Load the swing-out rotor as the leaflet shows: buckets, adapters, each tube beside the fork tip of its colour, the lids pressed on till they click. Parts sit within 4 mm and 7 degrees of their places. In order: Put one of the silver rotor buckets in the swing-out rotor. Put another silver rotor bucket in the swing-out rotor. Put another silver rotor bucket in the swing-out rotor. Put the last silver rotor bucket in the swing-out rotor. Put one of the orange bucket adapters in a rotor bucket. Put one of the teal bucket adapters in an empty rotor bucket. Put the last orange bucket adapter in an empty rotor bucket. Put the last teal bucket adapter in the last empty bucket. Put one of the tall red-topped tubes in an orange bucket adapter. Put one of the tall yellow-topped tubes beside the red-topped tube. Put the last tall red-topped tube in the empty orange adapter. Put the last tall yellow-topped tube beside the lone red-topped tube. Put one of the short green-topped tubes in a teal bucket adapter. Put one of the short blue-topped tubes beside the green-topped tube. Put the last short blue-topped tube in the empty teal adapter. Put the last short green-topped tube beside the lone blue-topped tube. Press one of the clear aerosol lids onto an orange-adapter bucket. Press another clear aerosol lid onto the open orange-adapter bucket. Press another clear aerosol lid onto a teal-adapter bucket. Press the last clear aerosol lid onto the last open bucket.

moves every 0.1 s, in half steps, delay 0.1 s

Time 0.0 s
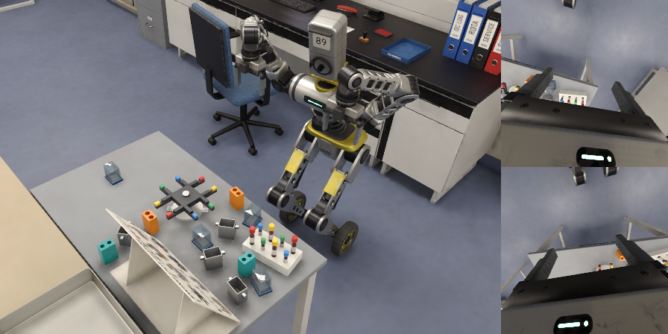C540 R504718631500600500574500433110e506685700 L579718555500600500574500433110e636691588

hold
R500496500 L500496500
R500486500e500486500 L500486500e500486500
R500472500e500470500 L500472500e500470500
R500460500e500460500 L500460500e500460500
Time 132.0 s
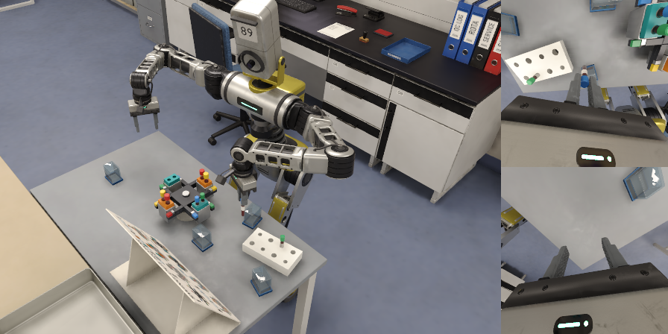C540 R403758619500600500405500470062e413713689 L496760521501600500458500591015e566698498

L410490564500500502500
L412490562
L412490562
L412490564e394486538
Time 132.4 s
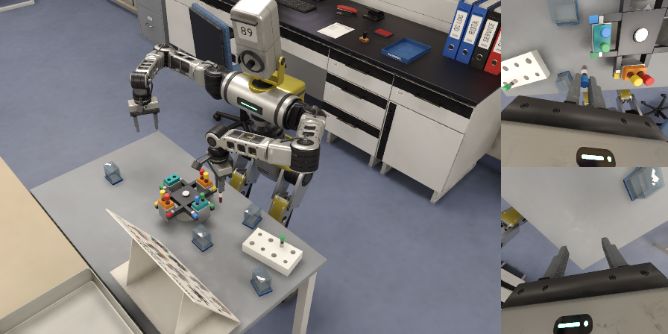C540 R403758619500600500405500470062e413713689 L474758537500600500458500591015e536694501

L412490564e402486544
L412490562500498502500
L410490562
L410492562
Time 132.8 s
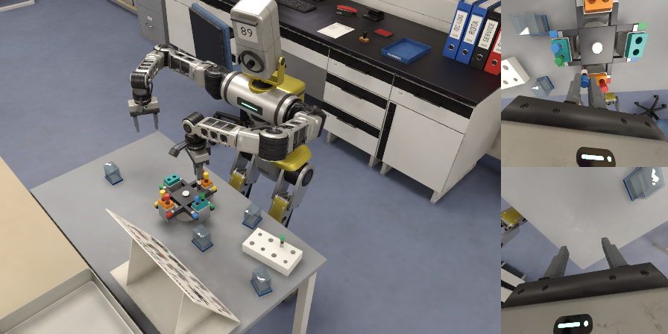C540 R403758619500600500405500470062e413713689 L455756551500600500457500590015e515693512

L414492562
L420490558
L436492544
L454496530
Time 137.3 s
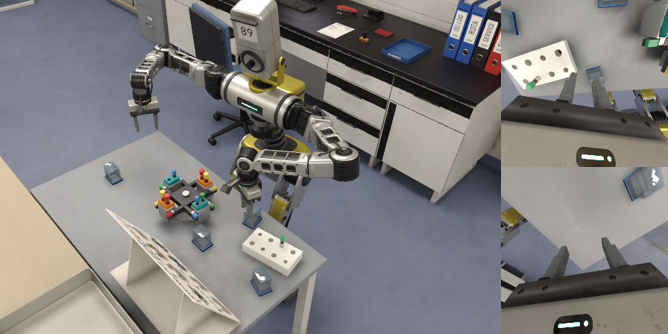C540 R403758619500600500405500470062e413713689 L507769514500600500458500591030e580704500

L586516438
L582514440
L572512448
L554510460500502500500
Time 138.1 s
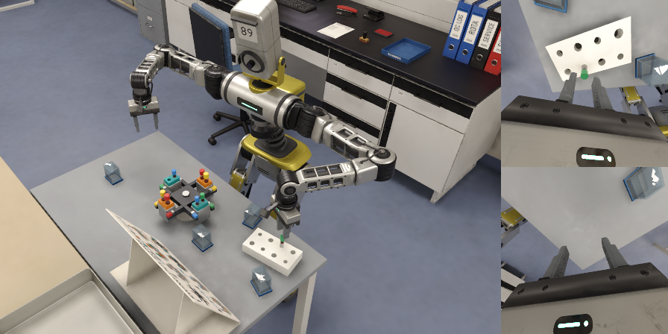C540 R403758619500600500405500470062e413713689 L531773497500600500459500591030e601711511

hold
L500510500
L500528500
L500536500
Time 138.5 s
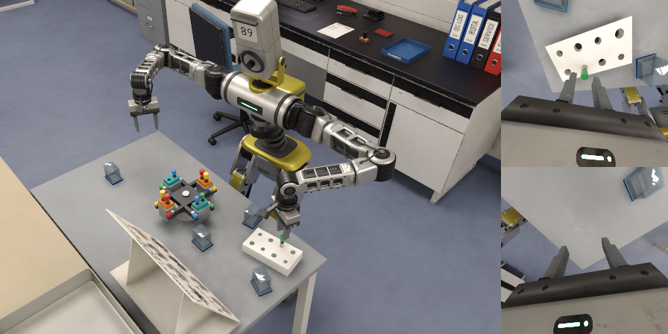C540 R403758619500600500405500470062e413713689 L531776497500600500459500591030e601712511

L500532500
L500522500
hold
hold
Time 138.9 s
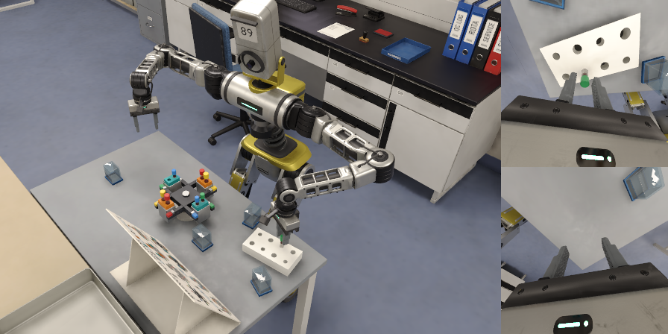C540 R403758619500600500405500470062e413713689 L531781497500600500459500591030e601713511

hold
L500500500500500500482
hold
hold
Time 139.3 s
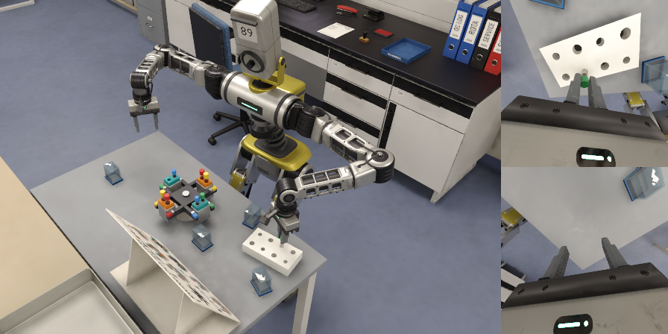C540 R403758619500600500405500470062e413713689 L531781497500600500459500591015e601713511

hold
L500488500500500500496
L500464500
L498446500
L498438502
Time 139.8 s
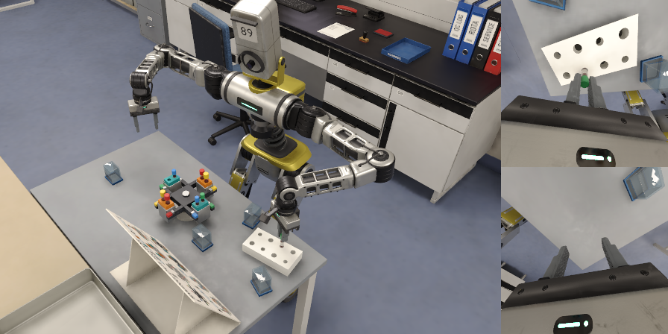C540 R403758619500600500405500470062e413713689 L531776497500600500459500591015e602712511

L484436512
L456438528e462470476
L432448542e438456464
L418462552
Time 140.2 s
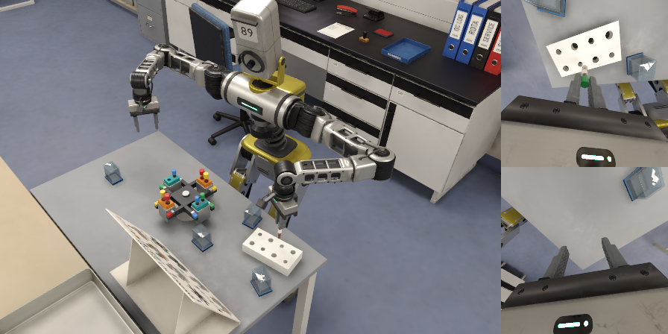C540 R403758618500600500405500470062e413713689 L525762501500600500459500591015e595706507

L412474558500498500500
L408478558
L408478558
L410478558e396458486
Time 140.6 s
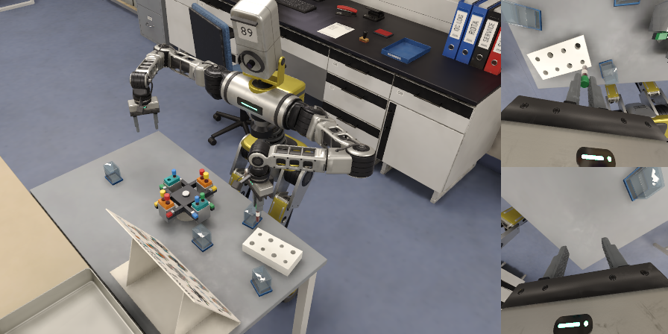C540 R403758619500600500405500470062e413713689 L506756513501600500458501591015e573698500

L410478558
L410478556
L408480558
L410478558
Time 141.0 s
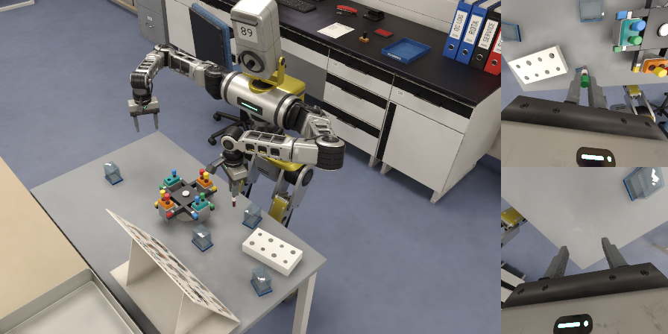C540 R403758619500600500405500470062e413713689 L488752524501600499458501591015e556692499

L410478558
L410478556
L410478556500498502500e404480544
L410478558
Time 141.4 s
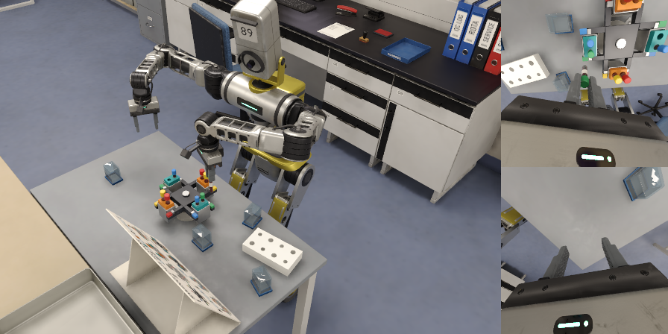C540 R403758619500600500405500470062e413713689 L466747538501600500458500591015e528686507

L408478558
L410478558
L410482556
L410488556
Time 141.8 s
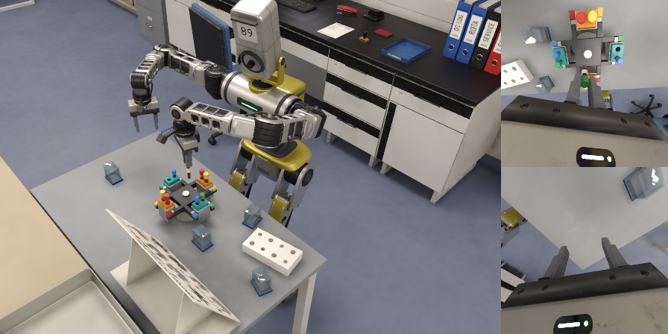C540 R403758619500600500405500470062e413713689 L446742550501600500457500590015e508685520

L420510550
L440544538
L462562522
L484558506
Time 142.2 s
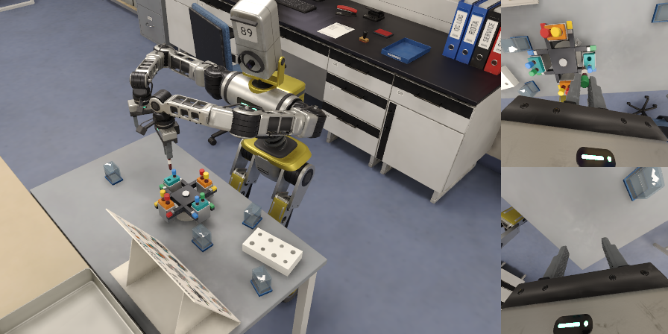C540 R403758619500600500405500470062e413713689 L431747560501600500457500590015e496691532

L498540498
L502520498
hold
hold
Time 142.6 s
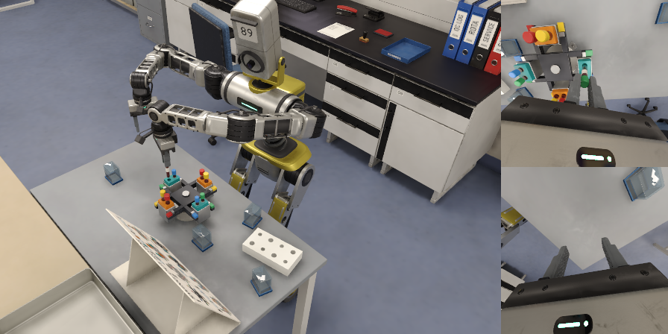C540 R403758618500600500405500470062e413713689 L430754560500600500457500590015e496694531

L500504500
L500512502
L502516502
L500520500
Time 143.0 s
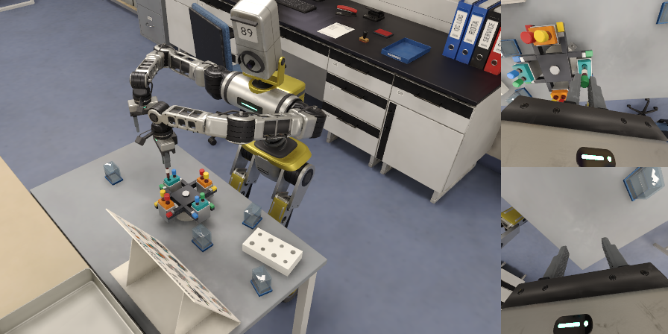C540 R403758619500600500405500470062e413713689 L430756561500600500457500590015e495695531

L500530500
L500540500
L500544500
L500542500
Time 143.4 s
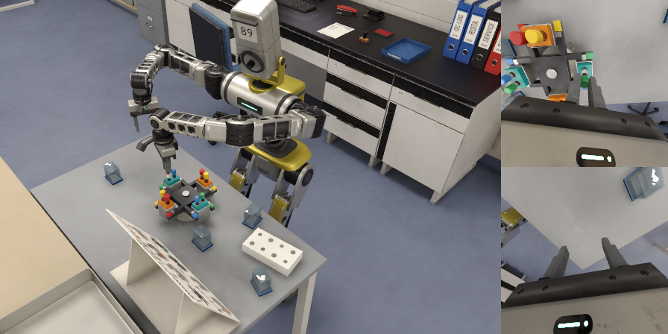C540 R403758619500600500405500470062e413713689 L430764561500600500457500590015e495698530

L500532500
L500522500
L500510500
hold
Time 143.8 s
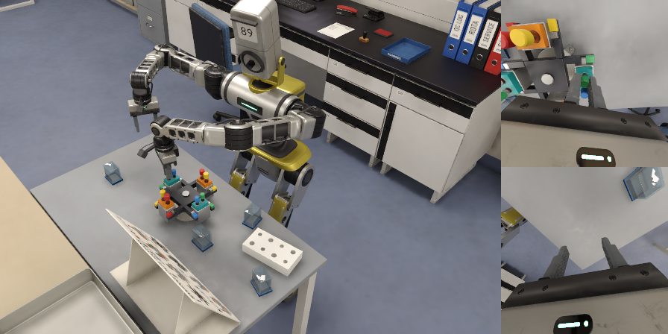C540 R403758619500600500405500470062e413713689 L430769561500600500457500590015e494701530

hold
L500504500500500498512
hold
hold
hold
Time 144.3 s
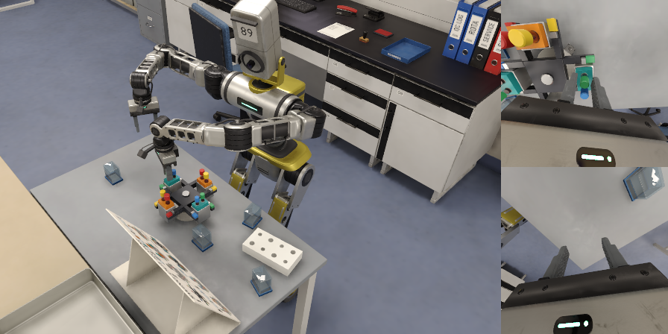C540 R403758619500600500405500470062e413713689 L430769561501600500457501590027e494701531

L502484500
L500458500
L506444490500506502500
L516448472500522502500
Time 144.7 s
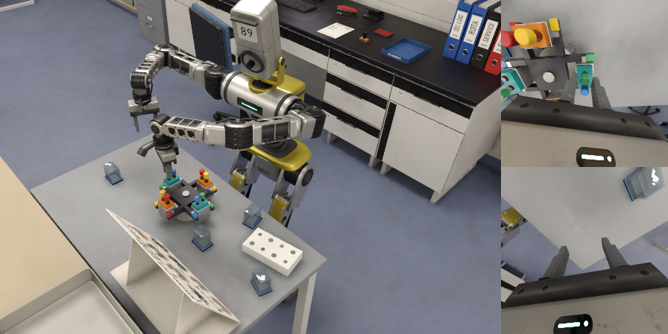C540 R403758619500600500405500470062e413713689 L430763560500600500458500591027e495697530

L528466454500532500540
L536484442500536498540
L538498436500536498523
L538506436502536500500
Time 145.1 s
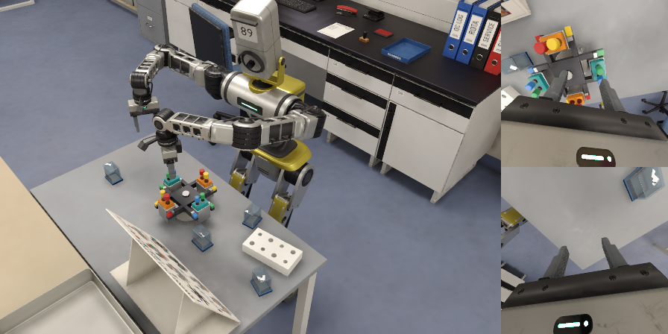C540 R403758619500600500405500470062e413713689 L437757550500600499480501598068e504695520

L540510436500536500500
L540510436500536500500
L540508436500536498500
L540508436500536498500e548502466
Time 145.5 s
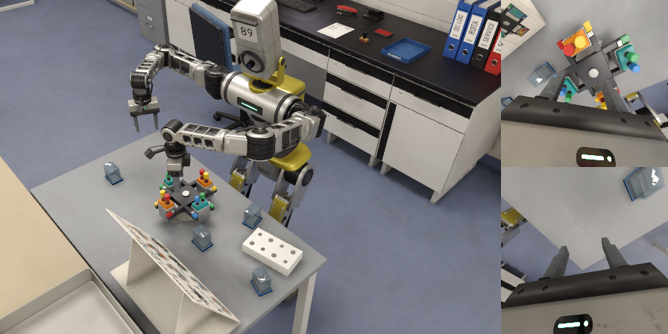C540 R403758619500600500405500470062e413713689 L445759536500600500507500600068e514697511

L538508436500536500500
L538508436500536500500
L540510436500536500500
L540514438500536500500
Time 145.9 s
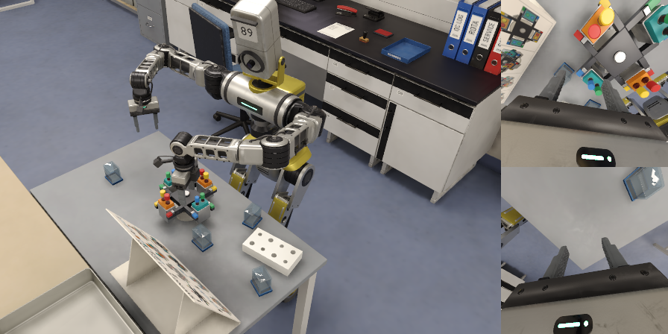C540 R403758619500600500405500470062e413713689 L454761522500600500534500594068e525699504

L536522442500536498500
L532534444500536498500
L528546454500536500500
L520558468500534500500
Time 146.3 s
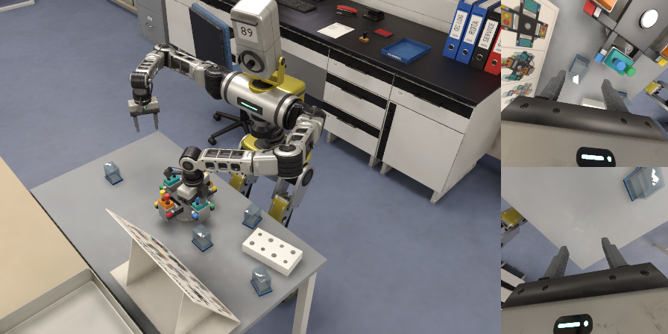C540 R403758619500600500405500470062e413713689 L461767510500600500558500582068e533704500

L512556482498530500500
L504544492498522500500
L502526498500514500500
L500510500
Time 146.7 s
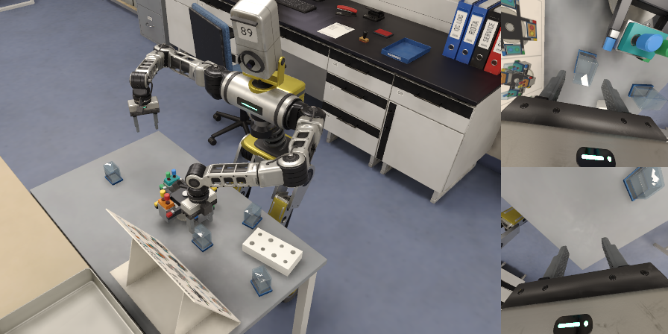C540 R403758619500600500405500470062e413713689 L464777506500600500572500569068e534708499

L500502500
hold
hold
L500522500
L498542500
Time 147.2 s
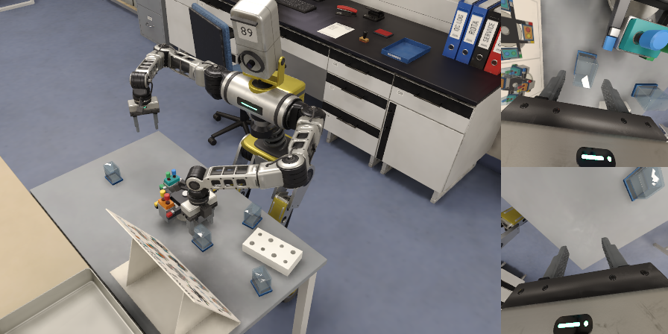C540 R403758619500600500405500470062e413713689 L464778506500600500574500567068e534710499

L498544500
L500532500
L500518500
hold
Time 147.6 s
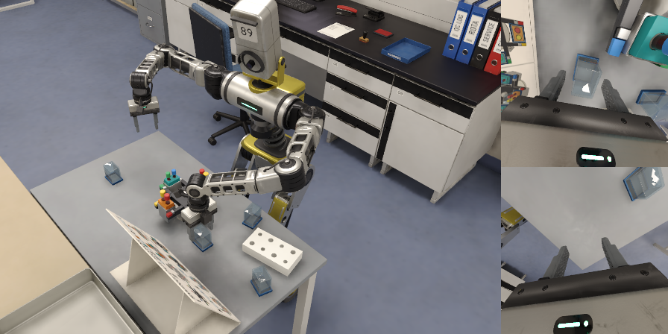C540 R403758619500600500405500470062e413713689 L464786506500600500574500567068e533713499

L500500500
L500500500500500500460
L500500500500500500460
L500500500500500500472
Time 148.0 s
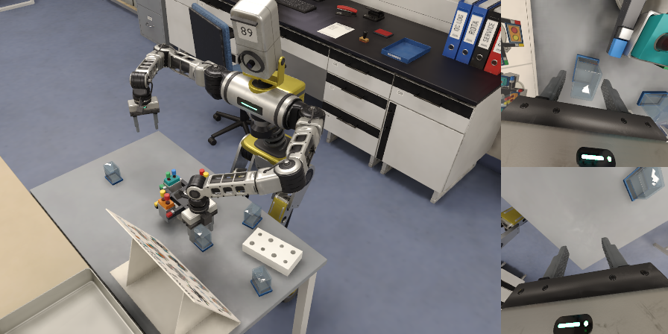C540 R403758619500600500405500470062e413713689 L464787506500600500574500567041e533713499

hold
L500494500
L500470500e504476500
L500440502
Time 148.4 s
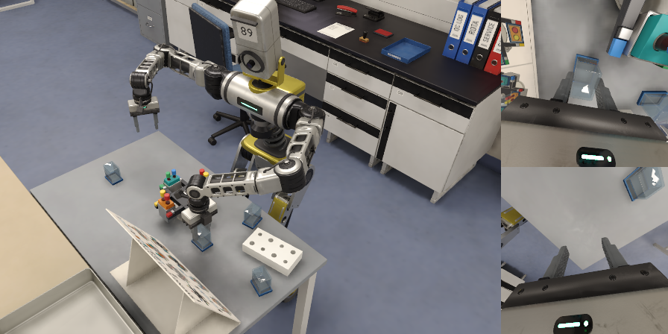C540 R403758618500600500405500470062e413713689 L464785506500600500574500567040e533711499

L500414508
L500398514
L500394526
L498400540
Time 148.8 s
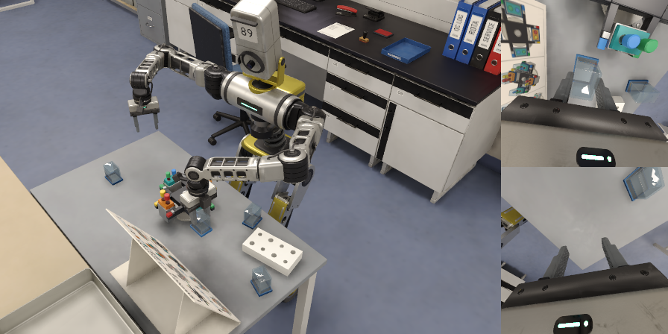C540 R403758619500600500405500470062e413713689 L464767508500600500574500567040e534704500

L498412560
L498426576
L498448590
L498470602
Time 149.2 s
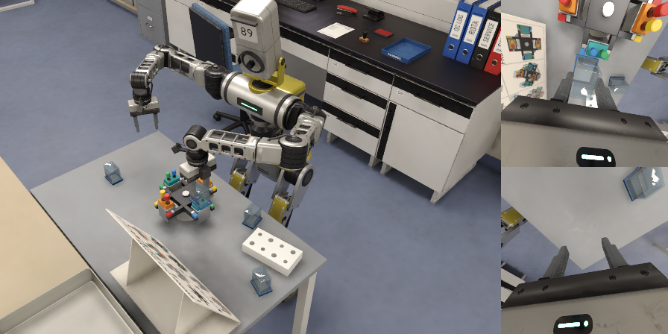C540 R403758619500600500405500470062e413713689 L463748525500600500574500567040e532693503

L498486608e462474524
L498496608e458474528
L498504606
L498508600
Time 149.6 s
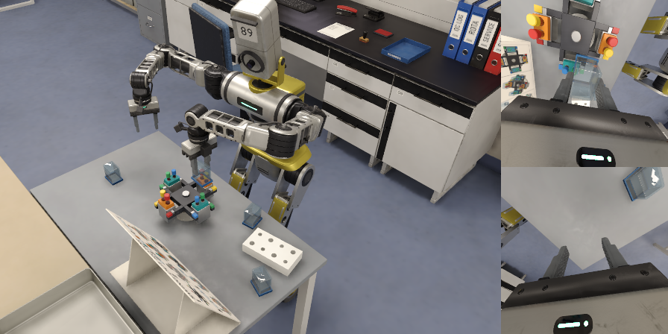C540 R403758619500600500405500470062e413713689 L463746546500600499574500567040e525688507

L498510578502498500500
L498512552
L500510526
hold
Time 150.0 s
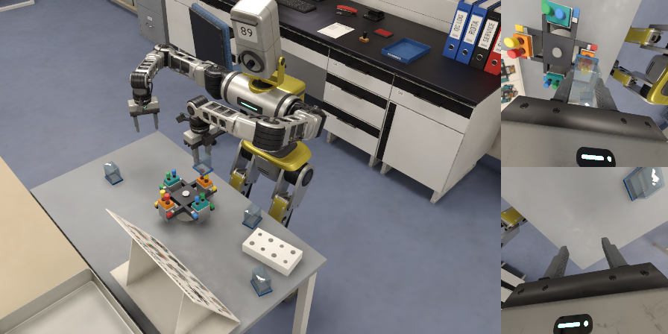C540 R403758619500600500405500470062e413713689 L462749561501600500573500568040e516687513

hold
hold
L500506500
L500518502500502500500
L500544502
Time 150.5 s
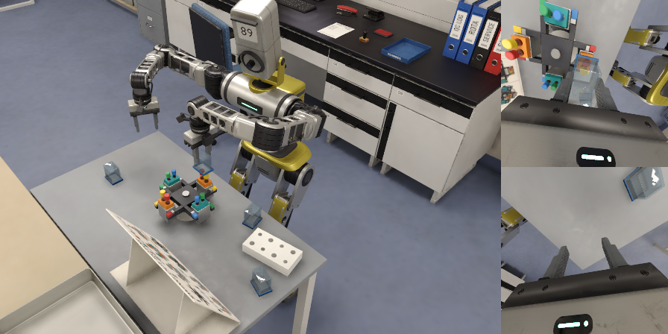C540 R403758619500600500405500470062e413713689 L462750561500600500573500568040e516688513

L500564500
L500566500
L500558500
L500540500
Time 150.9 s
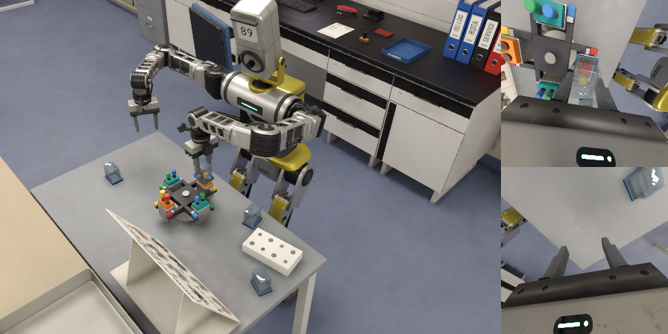C540 R403758619500600500405500470062e413713689 L462763561501600500574499567040e513695512

L500522500
L500510500
hold
hold
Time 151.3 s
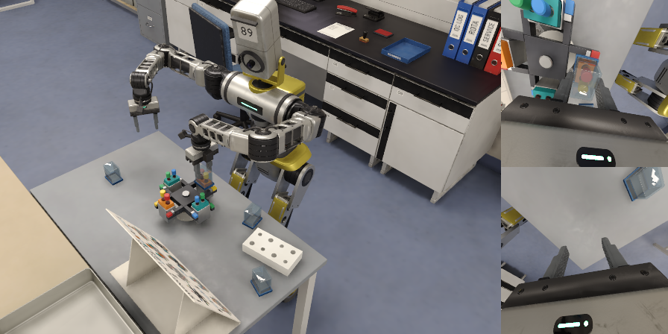C540 R403758619500600500405500470062e413713689 L462767561500600500574500568040e513696512

L500514500
L500522500500500502500
L500530500
L498534500500500500500
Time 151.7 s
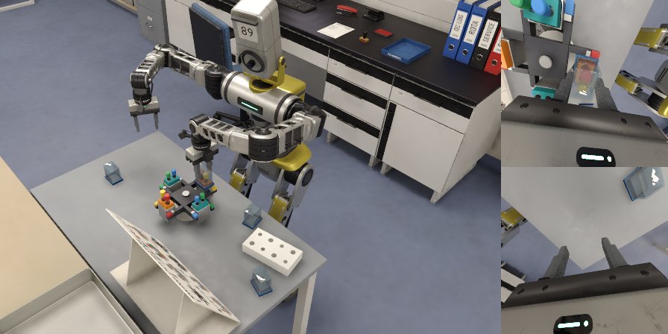C540 R403758619500600500405500470062e413713689 L462767561500600500574500568040e513696512

hold
L500532500
L500518500
L500504500
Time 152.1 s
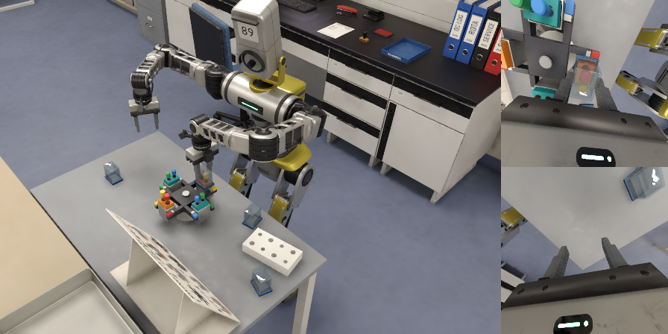C540 R403758619500600500405500470062e413713689 L462767561500600500574501568040e513696512

L500494500
L500486500
L500486500
hold
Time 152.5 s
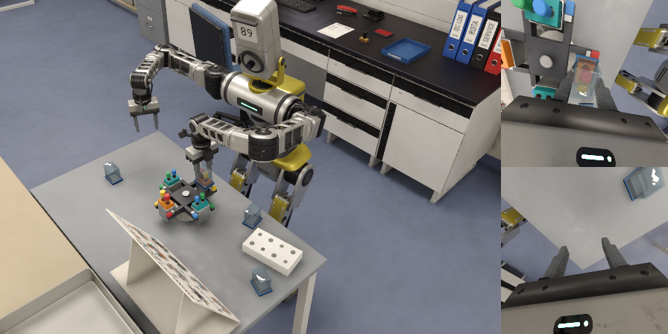C540 R403758619500600500405500470062e413713689 L462765561500600500574500568040e513696512

hold
R478514482500492500506 L500504500
R456526462500484500500 L500508500
R438538446500476500500 L498510500
